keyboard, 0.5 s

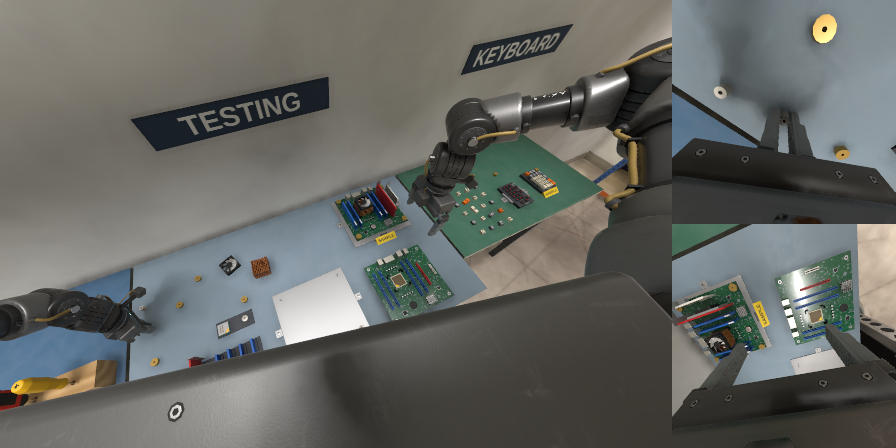R 252 541 382, 0 100 0, 33 0 -94, 110. L -613 797 115, 0 100 0, 81 0 -59, 13. Base. Camera 813, 0 84 55, 100 0 0

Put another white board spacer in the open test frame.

L> d6 r9 w1 x13
